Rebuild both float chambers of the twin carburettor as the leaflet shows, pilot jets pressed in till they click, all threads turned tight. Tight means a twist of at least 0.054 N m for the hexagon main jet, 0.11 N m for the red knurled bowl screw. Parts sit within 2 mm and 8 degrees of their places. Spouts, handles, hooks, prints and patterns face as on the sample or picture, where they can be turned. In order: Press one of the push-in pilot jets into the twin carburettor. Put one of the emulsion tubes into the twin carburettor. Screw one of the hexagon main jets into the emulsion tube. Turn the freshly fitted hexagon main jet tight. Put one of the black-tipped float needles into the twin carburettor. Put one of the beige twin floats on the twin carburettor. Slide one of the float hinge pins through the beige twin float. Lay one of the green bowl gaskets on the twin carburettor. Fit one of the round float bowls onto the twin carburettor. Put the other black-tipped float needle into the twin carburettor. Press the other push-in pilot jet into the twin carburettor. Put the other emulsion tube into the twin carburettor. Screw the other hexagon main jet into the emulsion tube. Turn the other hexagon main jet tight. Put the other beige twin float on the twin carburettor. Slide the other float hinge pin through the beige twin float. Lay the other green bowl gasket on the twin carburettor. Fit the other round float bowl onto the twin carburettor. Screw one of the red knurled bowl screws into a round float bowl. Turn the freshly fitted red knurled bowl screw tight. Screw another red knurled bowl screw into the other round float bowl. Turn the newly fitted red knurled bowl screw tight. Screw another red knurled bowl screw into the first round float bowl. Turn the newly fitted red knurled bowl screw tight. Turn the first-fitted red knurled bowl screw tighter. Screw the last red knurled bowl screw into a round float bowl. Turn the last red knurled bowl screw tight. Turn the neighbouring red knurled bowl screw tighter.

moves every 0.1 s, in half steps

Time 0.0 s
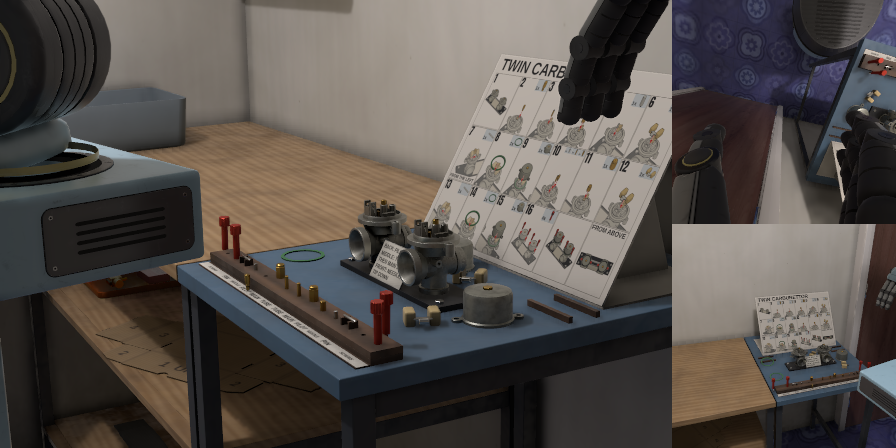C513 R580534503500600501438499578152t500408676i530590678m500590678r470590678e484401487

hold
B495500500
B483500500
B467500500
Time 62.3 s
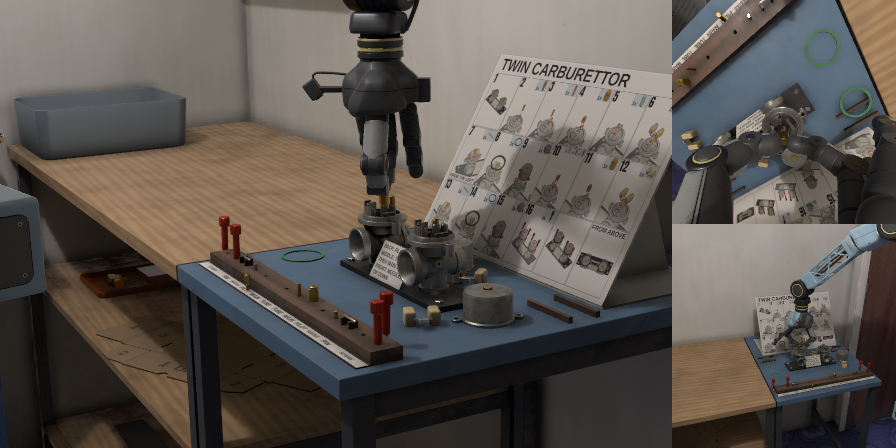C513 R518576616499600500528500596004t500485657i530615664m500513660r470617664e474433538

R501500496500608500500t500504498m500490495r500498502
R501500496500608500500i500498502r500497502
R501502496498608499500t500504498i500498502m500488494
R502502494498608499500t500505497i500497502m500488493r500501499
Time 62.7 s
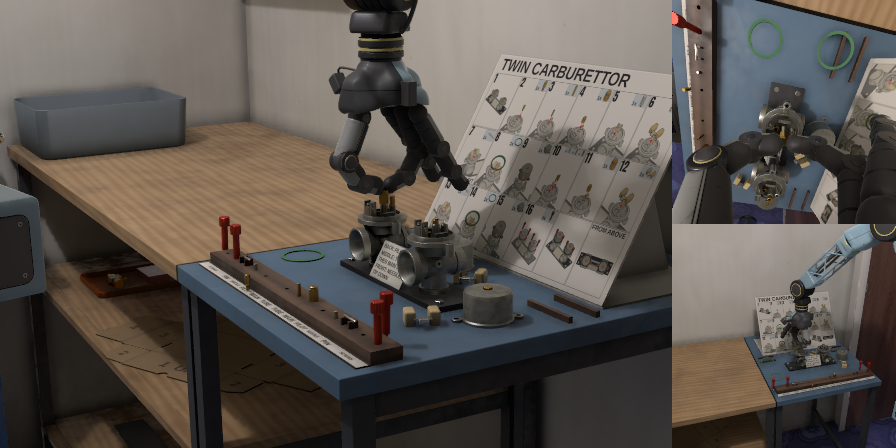C513 R518576617499600500581501559004t500486657i530614666m500513660r470611668e466432544

R502502494500608500500i500498501m500487493r500506496
R502502494500608500500t500506497m500486492r500507495
R500502494500608500500i500498501
R500502494498610499500t500507496i500497502m500485491r500501499
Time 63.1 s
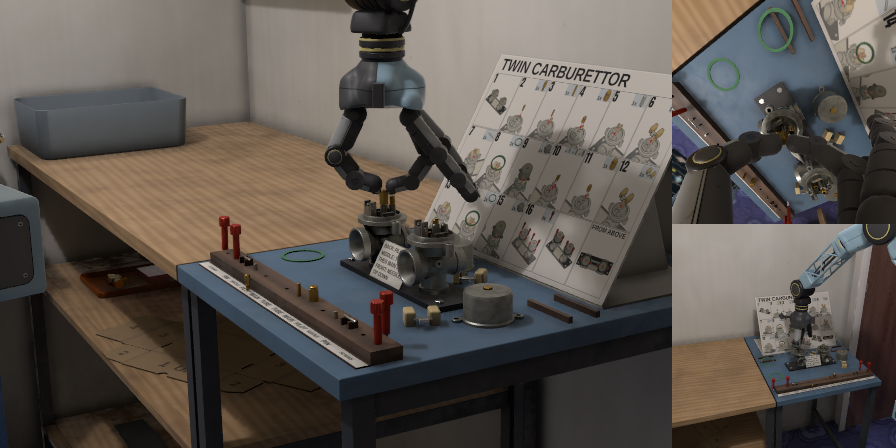C513 R519576616499600501597501478004t500486657i530611668m500513660r470616664e459432551

R500502494498610499500
R499502496500608500500t500508496i500497502m500484490r500499501
R497502495500580500500m500483490r500497502
R497502495500540500500
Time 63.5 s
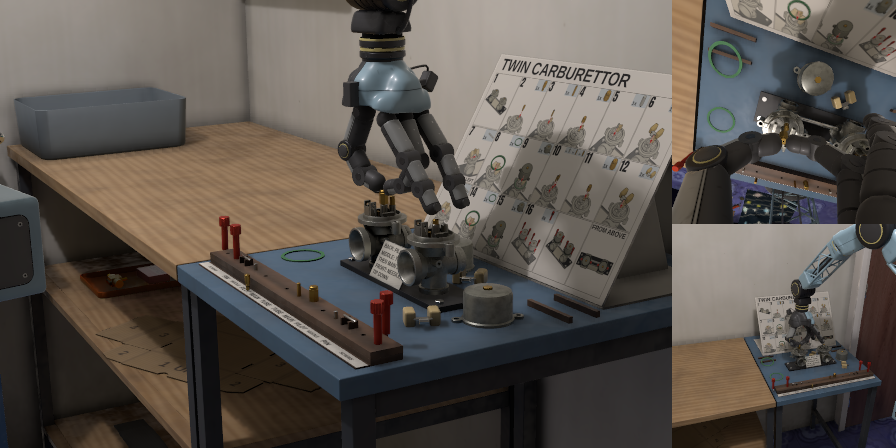C513 R519576616499600501564501424003t500485658i530608669m500512660r470614666e451434556

Rt500510494i500497501m500481488
R497502495498500499500t500511494i500497502r500497502
Rm500480487r500496503
hold
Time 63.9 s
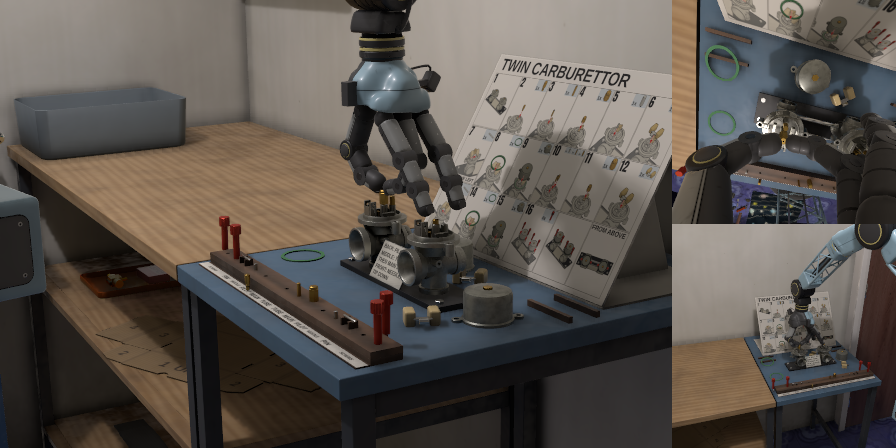C513 R519576616500600500563501422003t500485658i530605671m500512661r470610669e450434557

Rt500509496i500498501m500485491r500498501
R497502497499494502500t500503499i500500499m500495498r500501499
R497500497499484502500t500499500i500501499m500501500r500503498
R497498497500448500500
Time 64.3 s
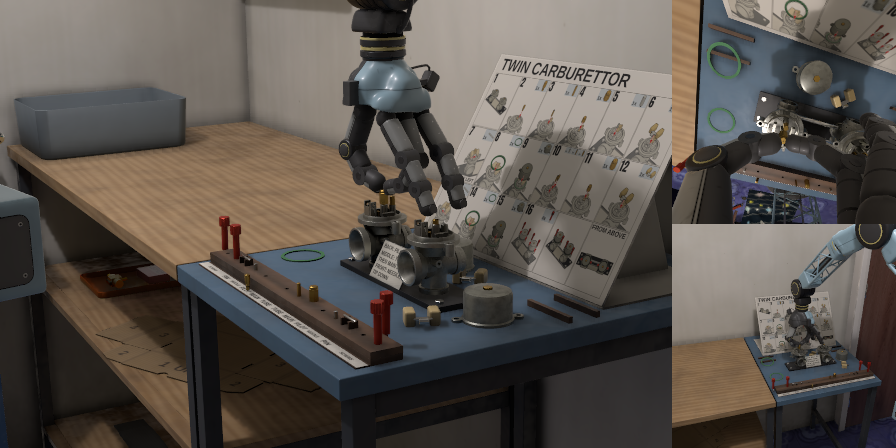C513 R519576616499600500566501425003t500485658i530605671m500512661r470610668e451434556

R497496497500412500500t500498500m500502500
R499496497500394500500m500502500
R500498500500392500500t500496500i500506496m500504500r500504497
R500498500500392500500t500498500i500512492r500508494
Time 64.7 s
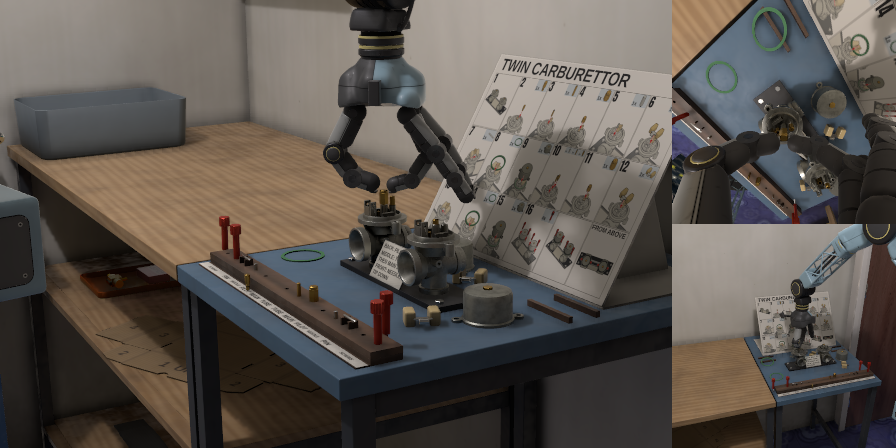C513 R519575616499600500599501490009t500482658i530608669m500515661r470614666e457432551

R500498500500392500500i500514490r500510492e545496466
R500500500500394500500i500512491m500501499r500508493
R500500500500394500500i500508494r500505495
R498500499500394500500i500505496r500505496
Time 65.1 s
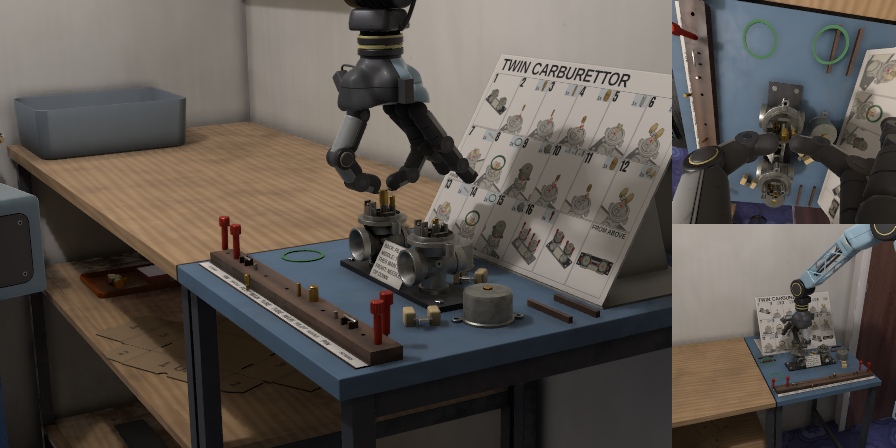C513 R519575616500600500580500560012t500482658i530623658m500517660r470620661e465431545

R500500500500392500500r500503497
R501500498499392502500
R500500500499394502500r500505496
R500500500500394500500r500503497
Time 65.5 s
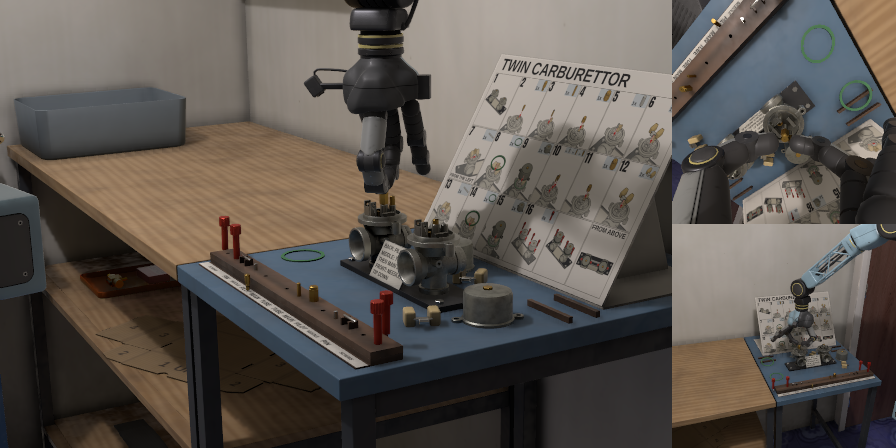C513 R518575616499600500518500598012t500481658i530624657m500517660r470620661e473432539

R498500499500394500500
R498500499500394500500r500505496
R500500500499394502500r500505496
R500500500499396502500
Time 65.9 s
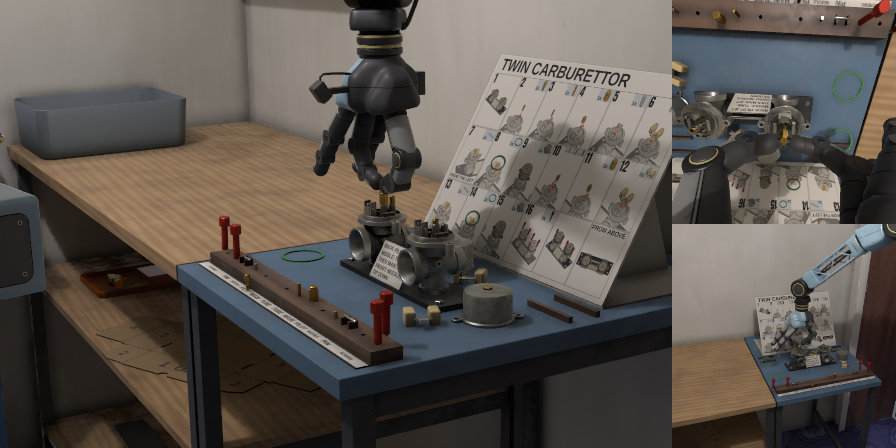C513 R518575616499600500446499584012t500481658i530624657m500517660r470623659e480434533

R500500500500398500500r500503497
R500502500500398500500e541520469
R500502500500398500500
R503504499500398500500
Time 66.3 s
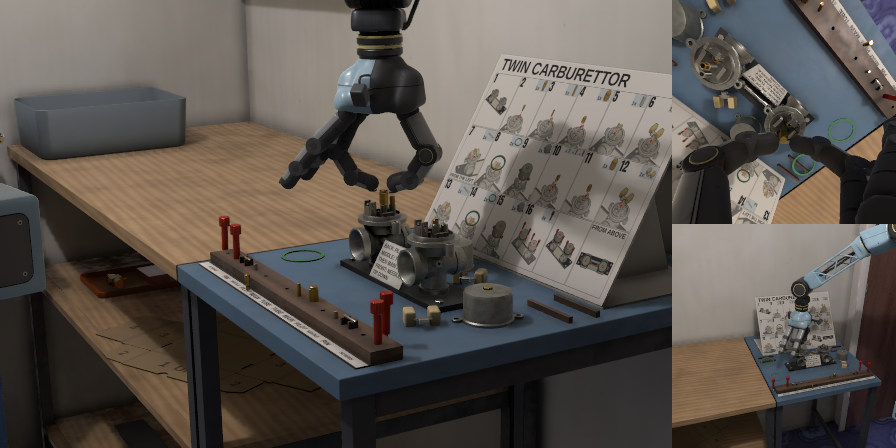C513 R518575616499600500407499537012t500481658i530624657m500517660r470624657e488438527

R498508499500400500500
R497506501500430500500
hold
R500500500500494500500
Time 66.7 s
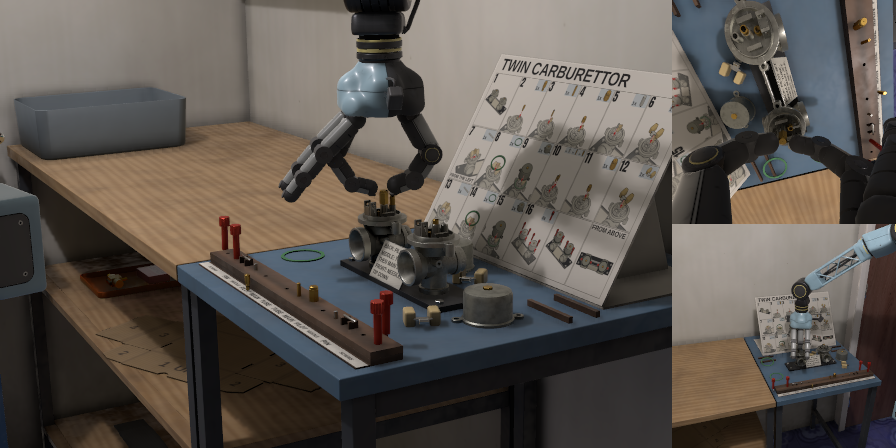C513 R518576616499600500401499488012t500481658i530624657m500517660r470624657e493442524

hold
hold
R500500500500504500500t500503500m500497500
R500500500500510500500t500505500m500495500
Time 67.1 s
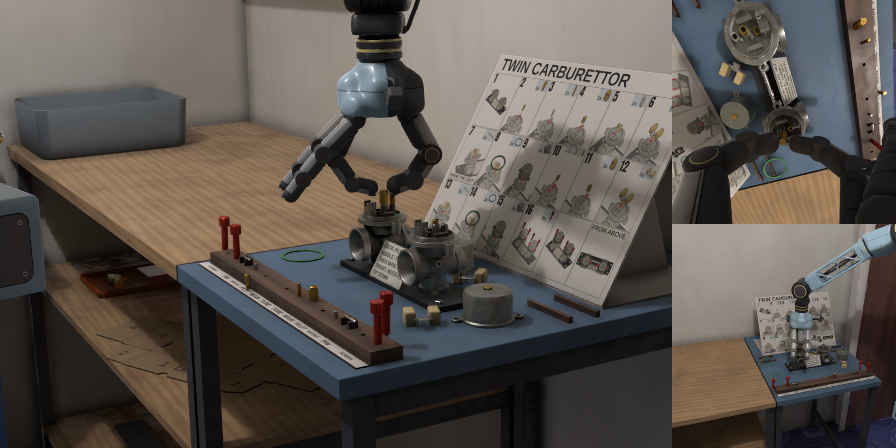C513 R518576616499600500401499489009t500482658i530624657m500515660r470624657e493442524

R500500500500522500500t500505500
R500500500500536500500t500499499m500495500
R498500499500562500500t500502498m500496498
R501500498500588500500i500497503m500496497r500497503
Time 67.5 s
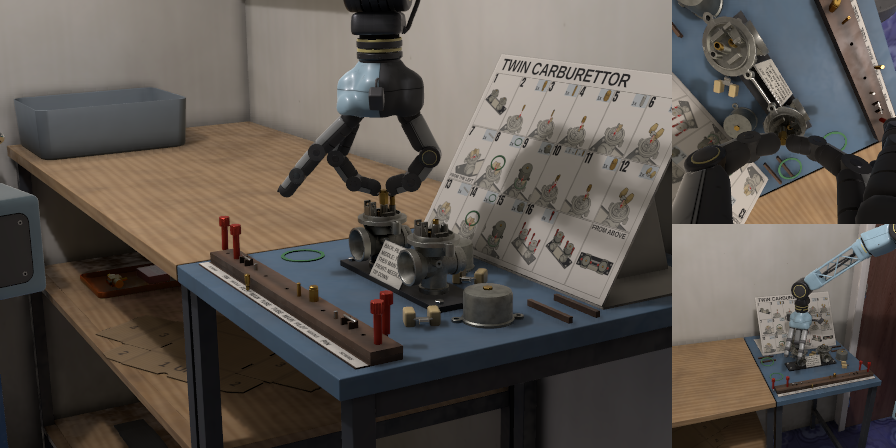C513 R518576616499600500401499514005t500484658i530624657m500512660r470624657e491440526

R500500500500602500500t500504498i500495504m500496497r500495504
R500498500500604500500t500504498i500494505m500495497r500494505
R501500498500602500500t500504498m500493497
R501498498500602500500t500505498i500496503m500492496r500495504
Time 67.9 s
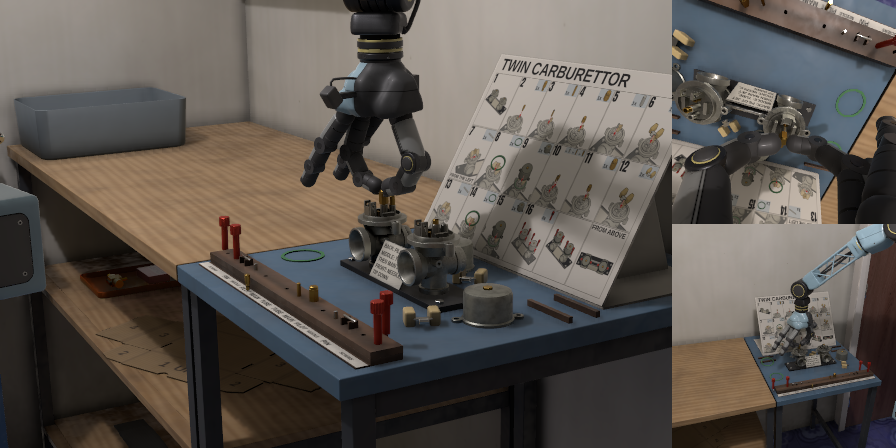C513 R518576616499600500434499575005t500484658i530619662m500513660r470619662e483436531

R501498498500604500500i500495503
R501500498501604498500i500495503m500490495r500495503
R501500498501604498500t500505497i500497503m500489494r500496502
R501500498500606500500t500506497i500498502m500488493r500497502
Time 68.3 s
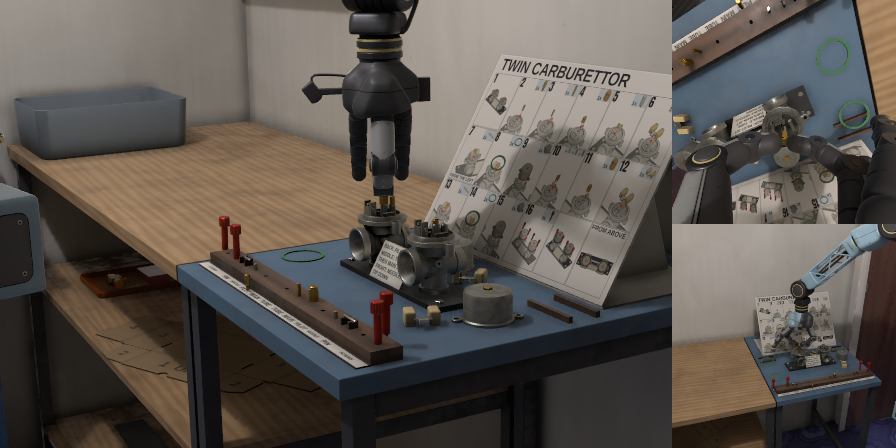C513 R518576616499600500510500600005t500485658i530614665m500513660r470613666e476433537

R501500498500608500500i500497502
R501500496500608500500t500507496i500498501m500487492r500498502
R501500496500608500500i500498501m500486492
R501500496500608500500i500498501m500485491r500497502
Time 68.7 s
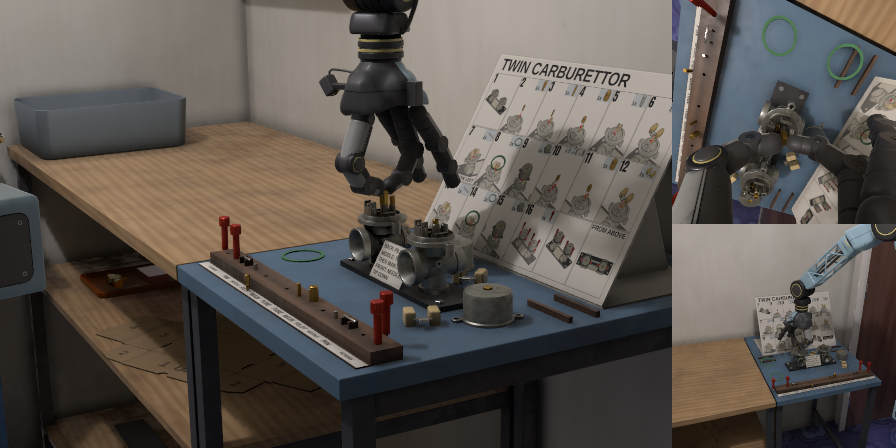C513 R518576616499600500575501566005t500485658i530611667m500513660r470611668e468432543

R501500496498608499500t500508496i500497502m500484491
R501500496498608499500
R502500494500608500500t500509495i500498502m500483489r500498501
R500500494500608500500e467502525
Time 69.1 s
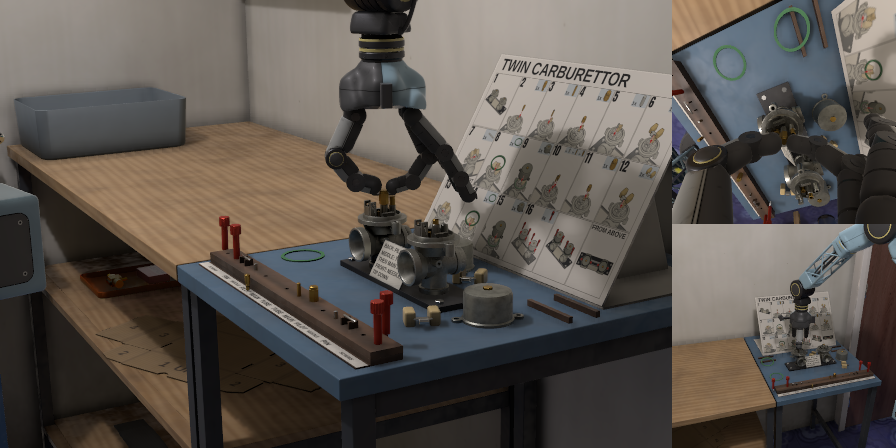C513 R519576616499600501600501496005t500485658i530609669m500513661r470608669e460432550

R500500494500608500500t500510494i500497501m500481488r500497502
R499500496498608499500
R499500496498608499500i500498501m500480487r500497502
R497500495498582499500
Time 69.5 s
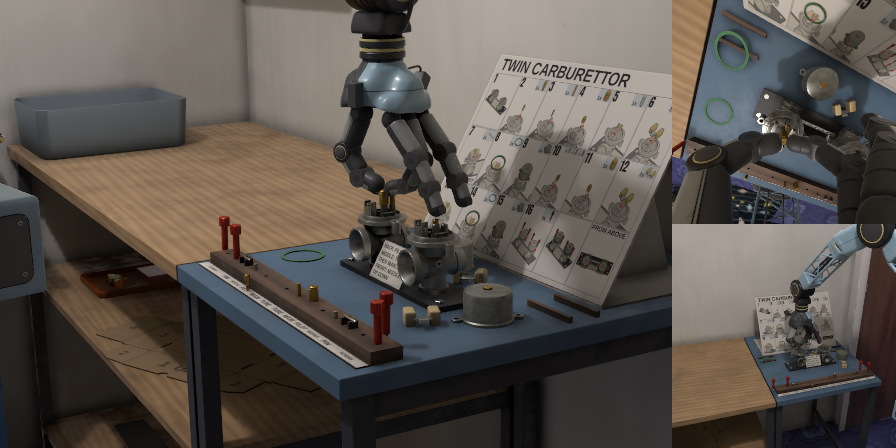C513 R519576616499600500571501429004t500485658i530606671m500513661r470606671e453433555

R497500495500542500500t500512493i500498502m500479486r500497501
Ri500497502m500478485r500497501
hold
Rt500513492i500498501m500477484r500498501
Rt500509495m500483489r500499501
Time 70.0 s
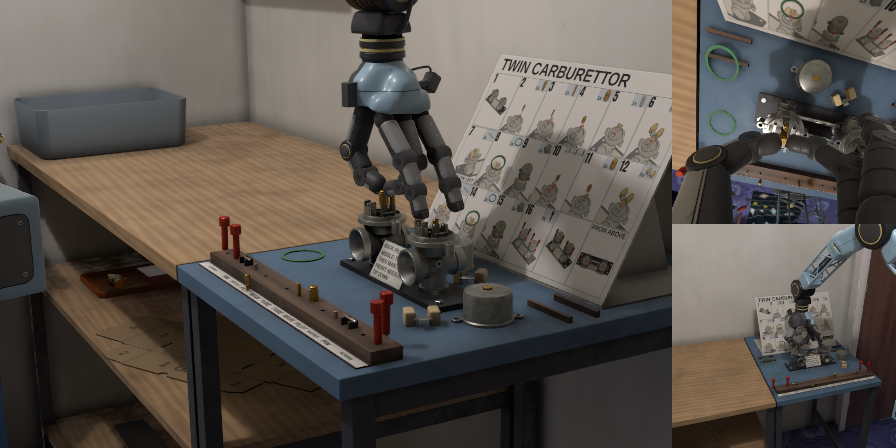C513 R519576616499600501563501422004t500485658i530603673m500513661r470602672e451434557

R497500495498494499500t500503498i500501500m500495497r500500501
R497498495498484499500t500499500m500501500r500501499
R497496497500448500500
R499494497500414500500t500499500m500502500
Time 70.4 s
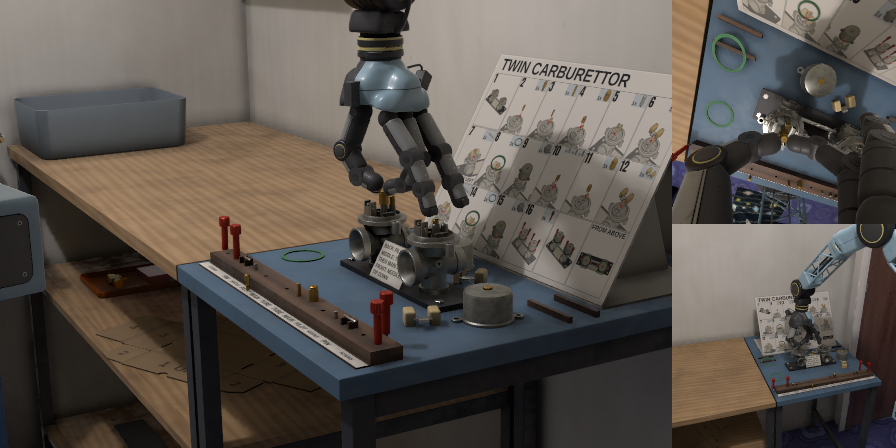C513 R519576616499600500573500432005t500485658i530604672m500513661r470602672e452433556

R501496498500394500500t500498500m500502500
R500498500500392500500t500496500i500509494m500503500r500510495
R498498499499392502500t500497500i500514490r500512493
R501498498500392500500i500516488r500513491
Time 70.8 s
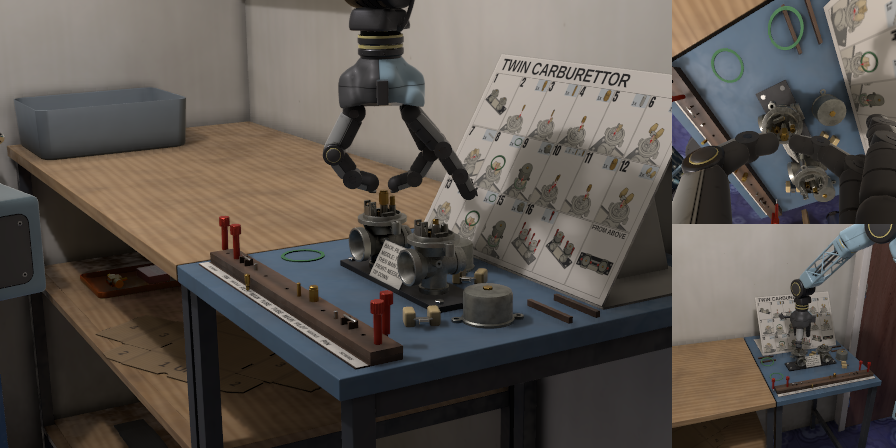C513 R519575616499600500600501499011t500482658i530611668m500516661r470610668e459432549

R500500500500392500500i500511491m500501499r500513491
R500500500500392500500i500508494m500500499
R500500500499394502500r500507495
R500500500499394502500i500503498r500503497
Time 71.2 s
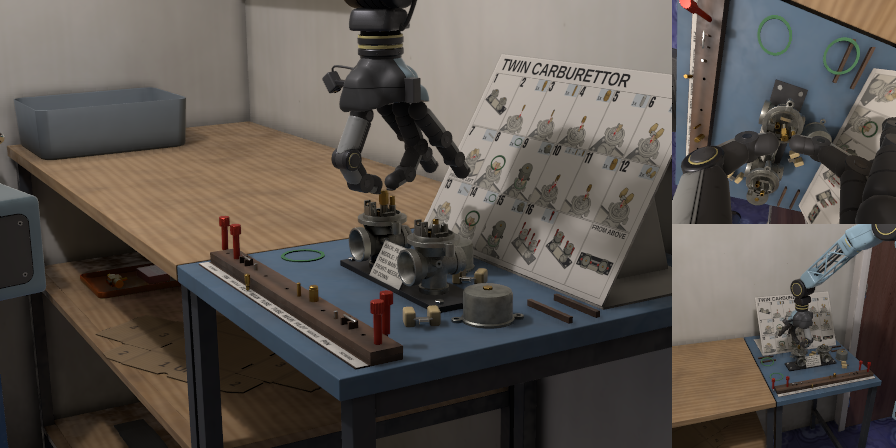C513 R519575616499600500567501574012t500481658i530624658m500517660r470624658e467432543

R500500500500394500500i500501499
R500500500500394500500
R498500499500394500500i500501499
R500500500500392500500i500503497r500503497
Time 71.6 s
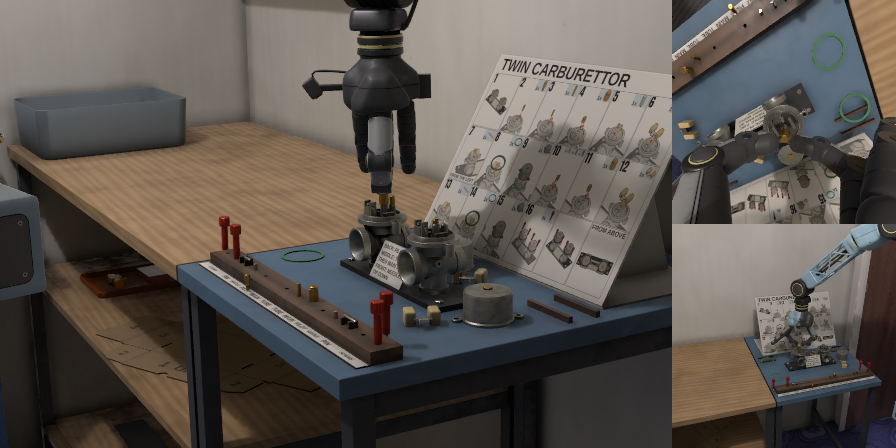C513 R518575616499600500499500600012t500481658i530622659m500517660r470619662e474433537

R498500499499392502500r500503497e545514466
R500500500499394502500r500503497
R500500500500398500500r500506494
R500500500500398500500
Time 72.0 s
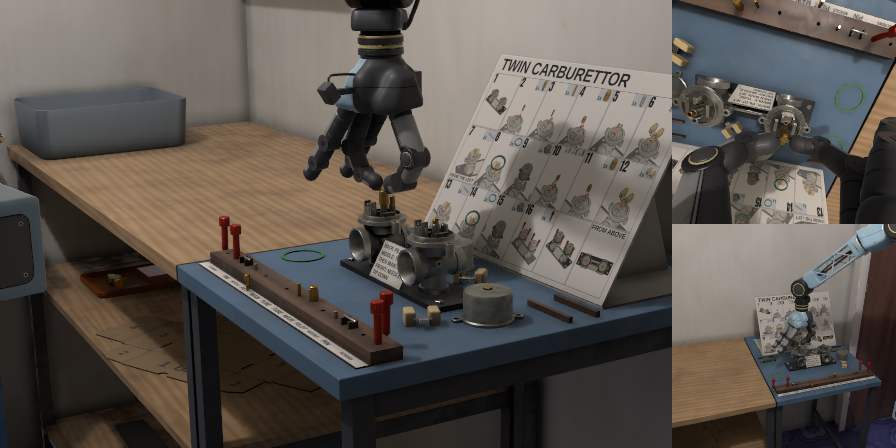C513 R519575616499600500439499579012t500481658i530622659m500517660r470617663e482435531

R498500499500398500500
R502502501499398502500
R500504500500398500500
R498508499500400500500
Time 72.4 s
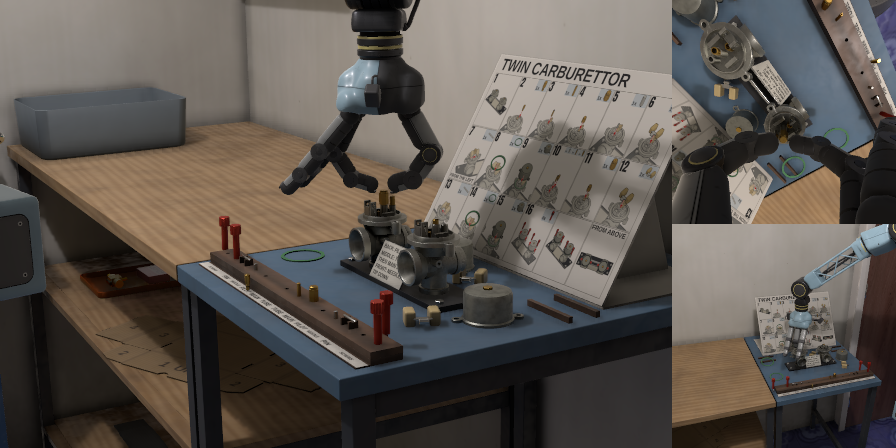C513 R518575616499600500401499511012t500481658i530622659m500517660r470619662e490439526

R500508500500430500500
R500504500500468500500
hold
hold
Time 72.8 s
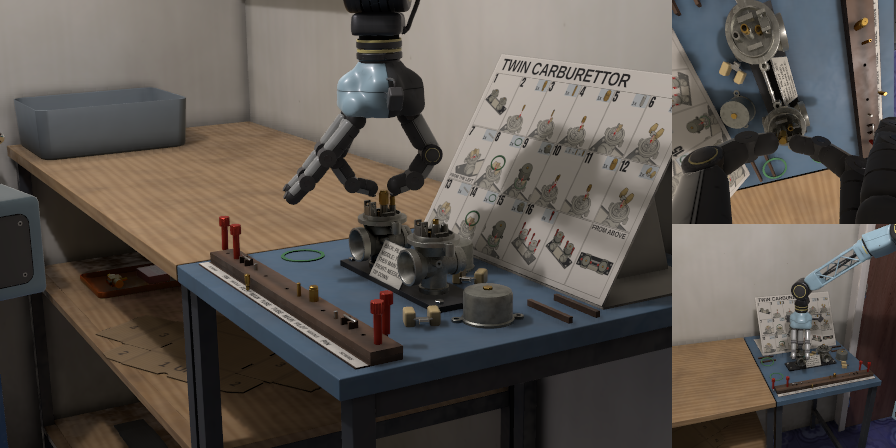C513 R518576616500600500401500488012t500481658i530622659m500517660r470619662e493442524

hold
R500500500500504500500t500503500i500503497m500497500
R500498500500508500500t500505500m500495500
R500498500500520500500t500505500m500495500
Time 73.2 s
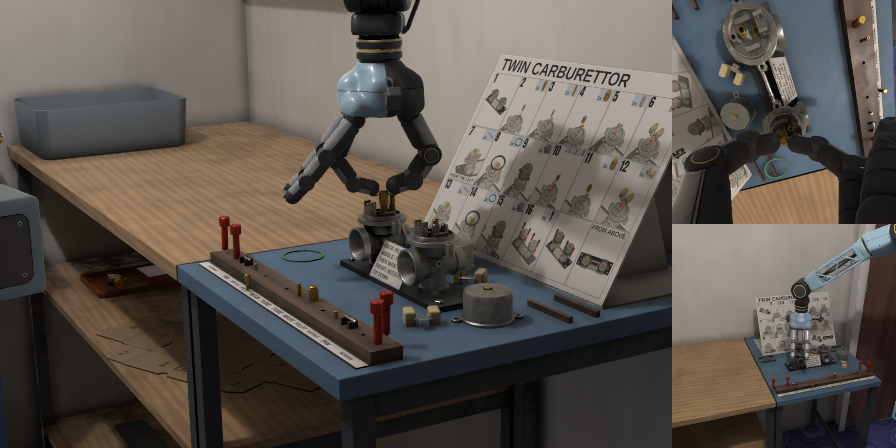C513 R518576616500600500400500492006t500484658i530622660m500513660r470619662e493441524

R501500498500536500500t500499500i500503497m500495500e494496504
R499500497500564500500t500500499m500499499
R501502498500588500500t500503498i500502498m500495497r500504496
R500500500500602500500t500504498i500501499m500495497r500503497
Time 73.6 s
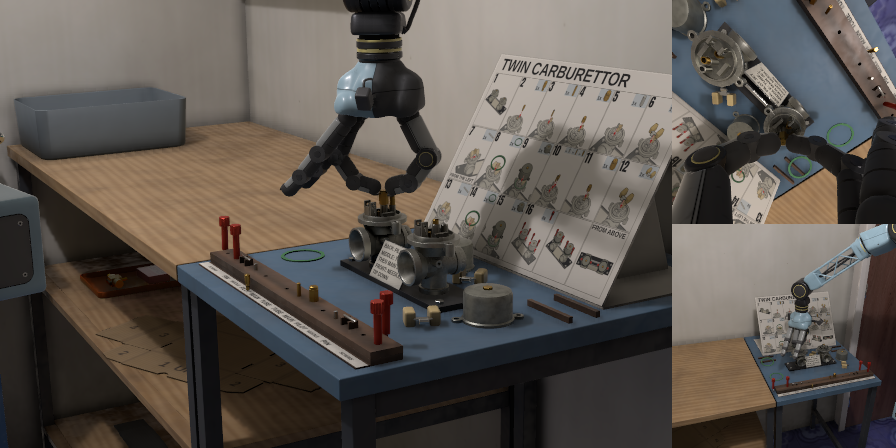C513 R518576616499600500405499530005t500484658i530621660m500512660r470619662e489439527

R502500501500604500500r500503498
R502500501500604500500t500504498i500500499m500494497r500503498
R502500501500604500500i500500499r500502498
R503500499501604498500t500504498i500500499m500492496r500499500
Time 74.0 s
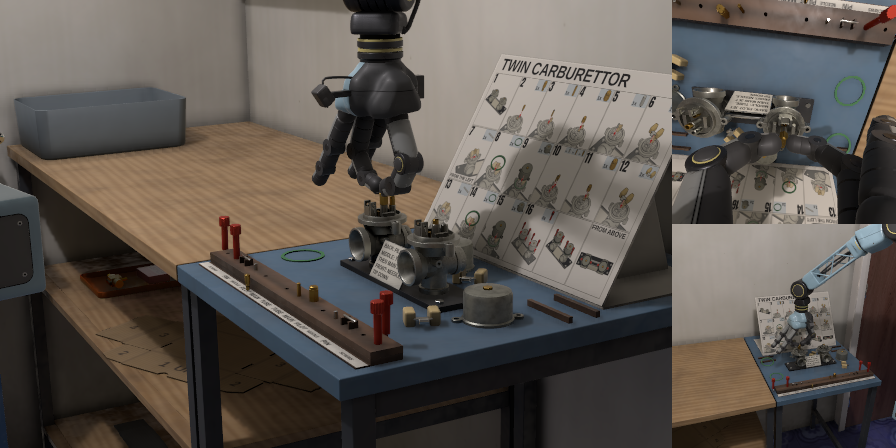C513 R518576616499600500449499586004t500485657i530616664m500512660r470619662e482436532

R503500499501602498500i500502498m500491496
R501500498500602500500t500504498i500503497m500490495r500501499
R503500499500606500500t500505498i500504497
R501500496500608500500t500505497i500504497m500489494
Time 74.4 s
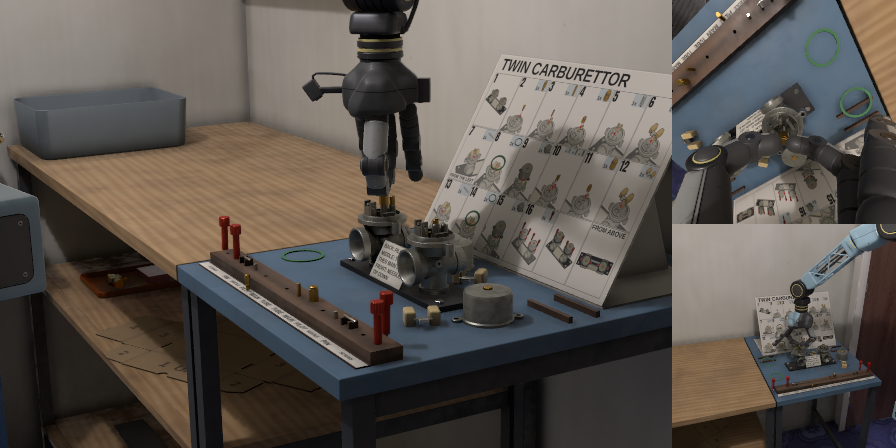C513 R518576617499600500528500596004t500485658i530614666m500512660r470614666e474433538

R501500496500608500500t500506497m500488493r500503497
R501500496500608500500i500502498m500487493
R501502496500608500500i500501499m500486492r500503498
R501502496500610500500t500507496
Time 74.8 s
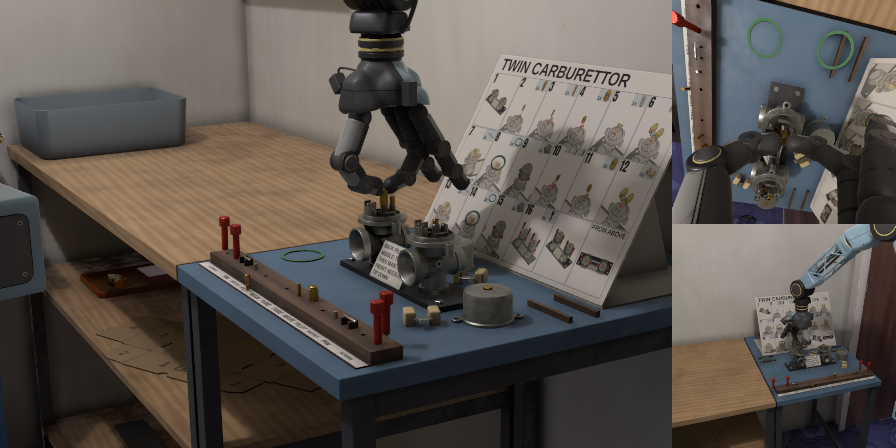C513 R519576616499600500586501551005t500485658i530613666m500513661r470613667e466432544

R499502496500610500500t500508495i500502498m500484491r500504497
R499502497500608500500i500502498m500484490r500502499
R499502497500608500500
R498502499500608500500t500509494i500503498m500483489
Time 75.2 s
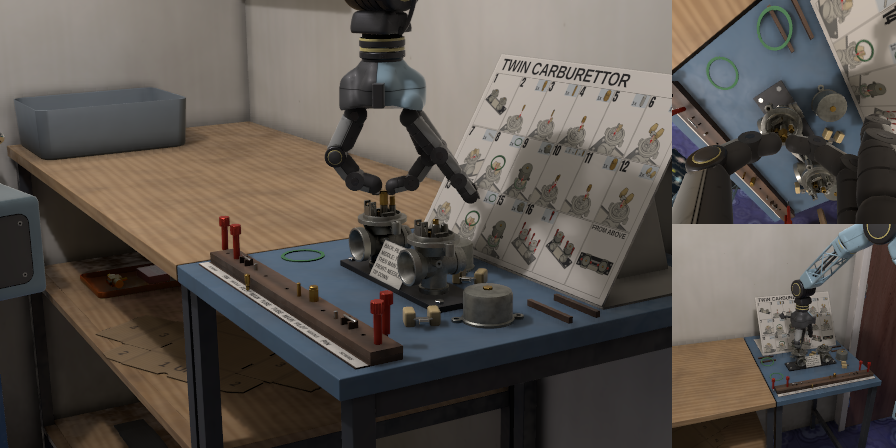C513 R519576616499600501597501477004t500485658i530610669m500512660r470615665e459432550

R498502499498608499500t500510494r500498501
R500502500498608499500m500483490r500496503
R500504500500582500500t500511493i500501499m500482489r500495503
R500504500500542500500t500512493r500495503
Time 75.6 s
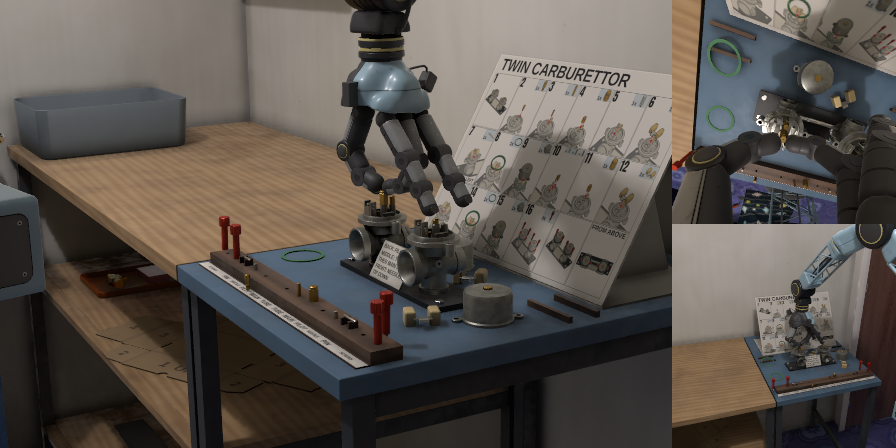C513 R519576616499600501565501424004t500484658i530613667m500511660r470610668e451433556

hold
Rt500513492i500497502m500481488r500495503
Ri500496503m500480487r500495503
Rt500510494i500497502m500485491r500497502
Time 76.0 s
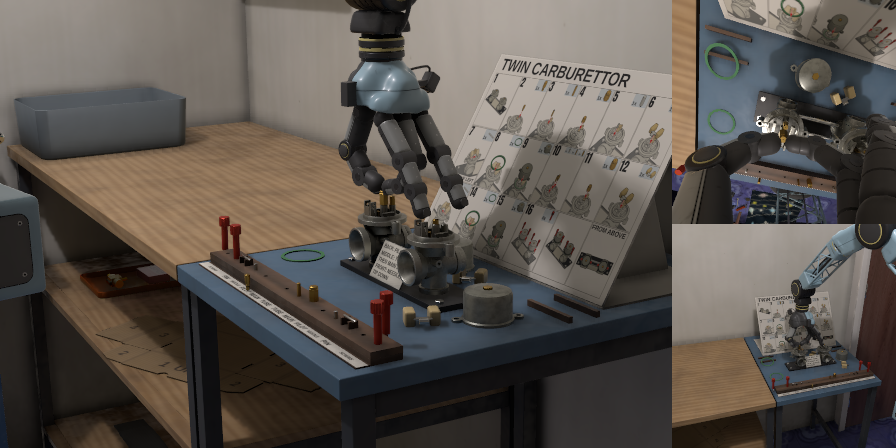C513 R519576616499600500563501422004t500484658i530610669m500511660r470605671e451434557

R500502500t500503499i500501499m500495498r500501499
R500500500t500499500i500503498m500500501r500504498
R500494500m500501500
R496488499t500499500m500502500r500502499
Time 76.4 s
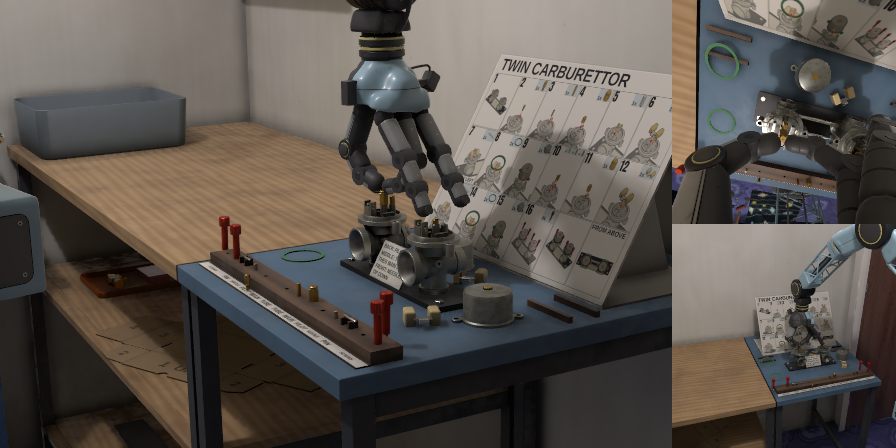C513 R519576616499600500563501423004t500484658i530613667m500512660r470609669e450433557

R484486497500496500500t500498500i500502498m500503500r500503498
R468492494500490500500t500497500i500506495m500505500r500509493
R436504490500478500500i500508493r500512491
R410516486500470500500i500509493r500511491
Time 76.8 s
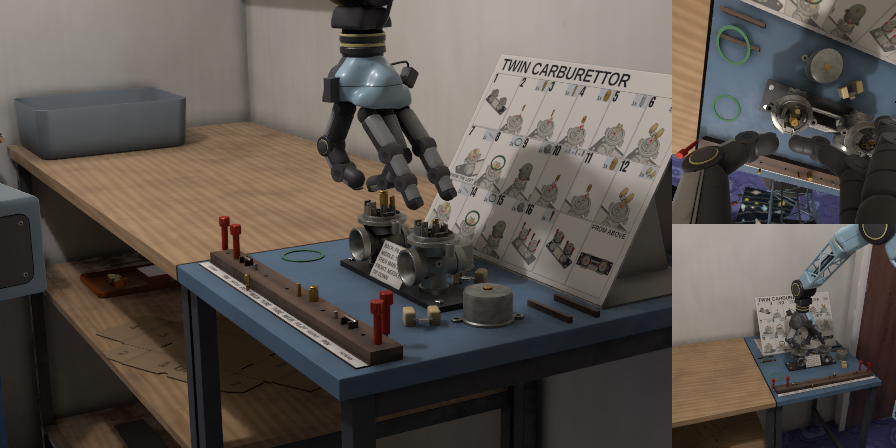C513 R510575614499600500571501429011t500481658i530619662m500516660r470618663e447430555

R395528481500466500500i500506495r500508494
R392534482500466500500i500504497r500505496
R395542481500466500500i500502498
R396546483499466502500r500501499
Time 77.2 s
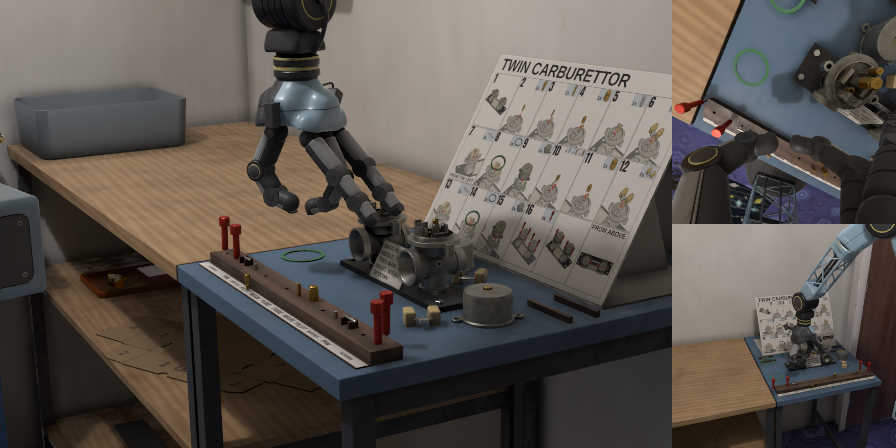C513 R489582611500600500585501448012t500481658i530624658m500517660r470624657e440425553

R409552483499470502500
R427552487499476502500
R454544492500486500500
R476530496500494500500
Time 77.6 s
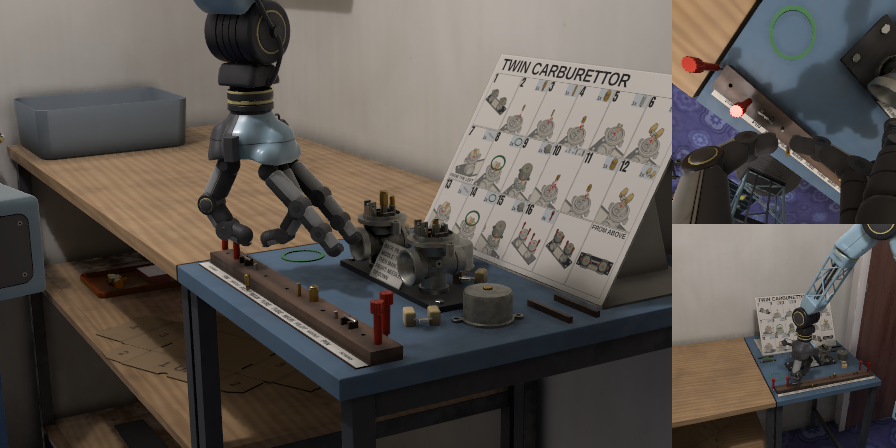C513 R476591608499600500592501461013t500481658i530625657m500517660r470624657e437426555

R494514498500498500500
hold
hold
R500500500
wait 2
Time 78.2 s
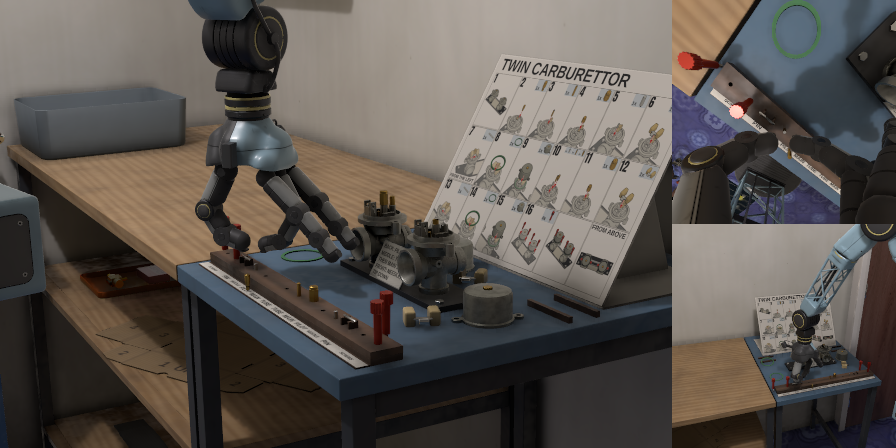C513 R475593608499600500592501462013t500481658i530625657m500517660r470625657e437427556

R503510499
R503520499
R503526499
R501520498
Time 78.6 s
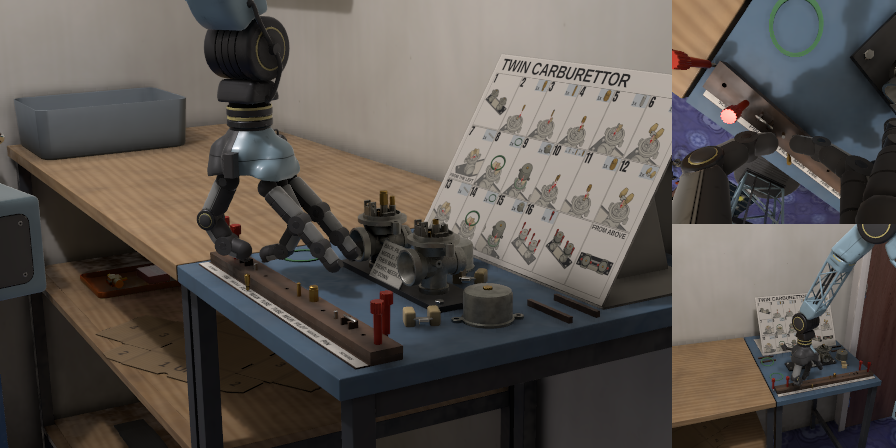C513 R476596608499600500592501462013t500481658i530625657m500517660r470625657e439429557

R500510500
R500504500
hold
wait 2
Rt500504499m500497500
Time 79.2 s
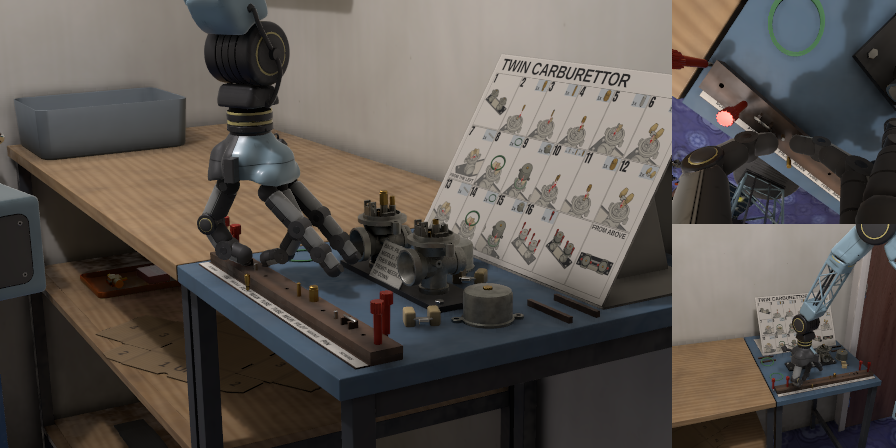C513 R476597608499600500592501462012t500481658i530625657m500517660r470625657e439430558

Rt500505499m500495500
R501498498
Rt500504500m500495500
Rt500503500m500495500
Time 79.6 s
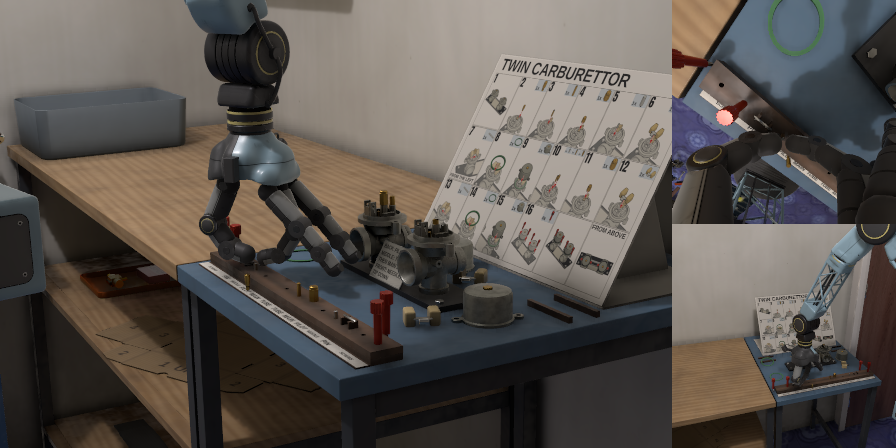C513 R476597608499600500592501462002t500486658i530625657m500511660r470625657e439429558

Rt500504500m500495500
Rt500504500m500496500
R500500500t500504500
Rt500501499i500498502m500497498r500498501
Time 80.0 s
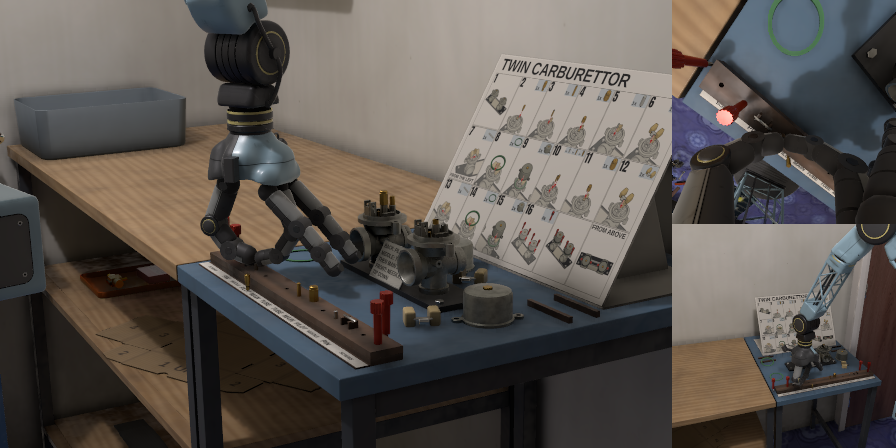C513 R476597608499600500592501462000t500488659i530625657m500509661r470625657e439429558

Rt500501498i500493506m500495497r500493506
Rr500493506
Rt500503498i500492506m500494497r500492506
Ri500492506r500492506
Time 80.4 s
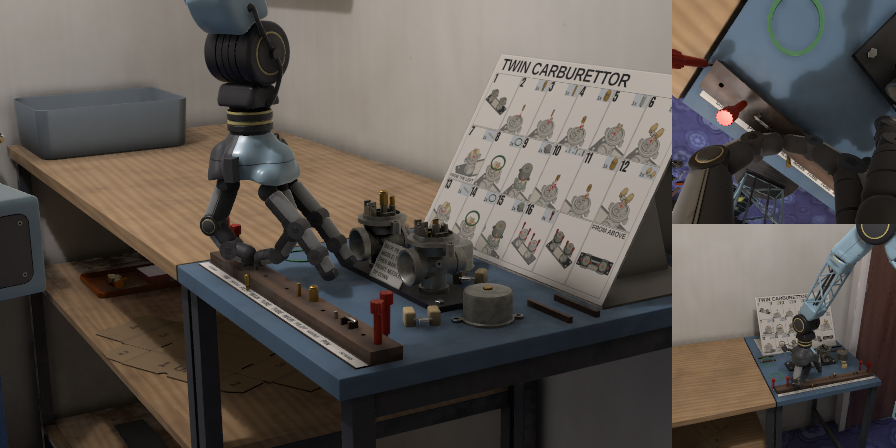C513 R476597608499600500592501462000t500487658i530617664m500508660r470616664e439429558

Ri500492506r500492506
Ri500492505r500492505
Ri500493504r500493505
Ri500495503r500495503
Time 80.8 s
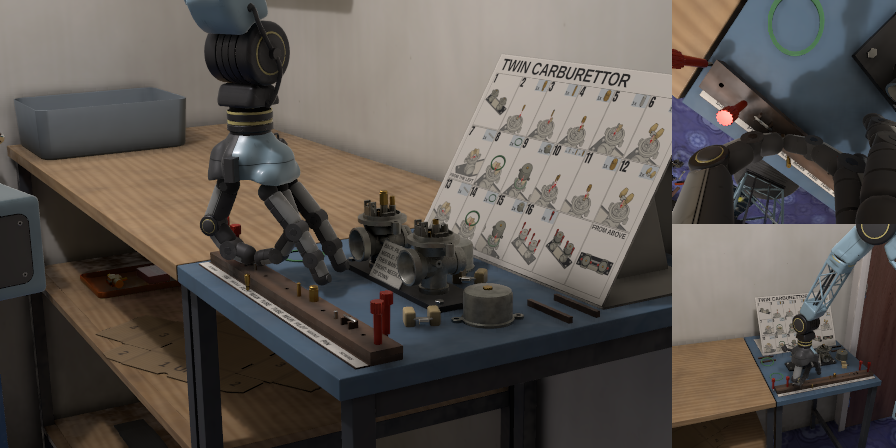C513 R476597608499600500592501462000t500487658i530607670m500508660r470607670e439429558

R500498500i500495503r500495503
R500494500r500498501
R500490500r500498501
R500484500
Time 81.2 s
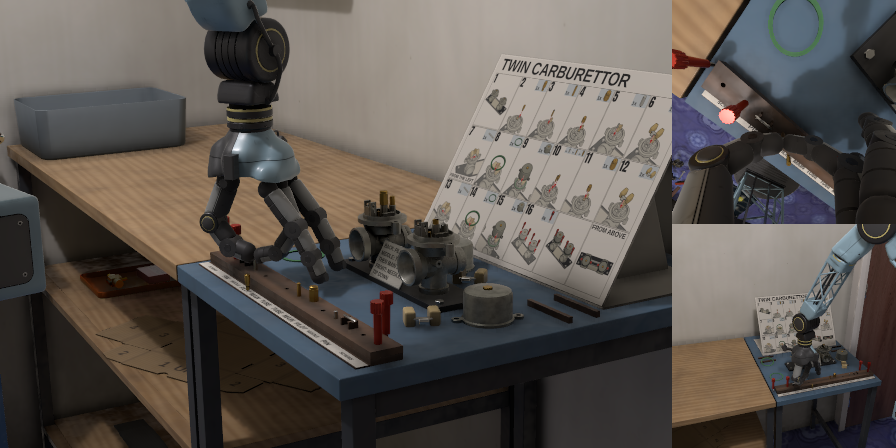C513 R476596608499600500592501462000t500487658i530603672m500508660r470604672e439429558

R501480498
R501480498r500499500
hold
hold
